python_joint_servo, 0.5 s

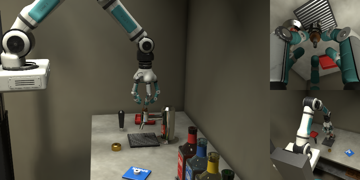R joints 4 36 104 0 40 -97, 590 -32 201, 0 0 -100, -5 100 0, 46, tips 0 -31 147, 29 -9 146, 18 24 146, -18 25 147, -29 -10 147. Torso joints 786. Camera 264 -1392 623, 19 95 -26, 98 -20 0
arm.servo_j([0.063, 0.622, 1.816, 0.000, 0.703, -1.688])
arm.gripper.move(0.046)
arm.move_thumb(0.000, -0.031, 0.147)
arm.move_index(0.029, -0.009, 0.146)
arm.move_middle(0.018, 0.024, 0.146)
arm.move_ring(-0.018, 0.025, 0.147)
arm.move_little(-0.029, -0.010, 0.147)
torso.move(0.786)

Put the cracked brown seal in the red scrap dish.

arm.servo_j([0.065, 0.694, 1.810, 0.005, 0.632, -1.670])
arm.gripper.move(0.045)
arm.move_middle(0.018, 0.025, 0.146)
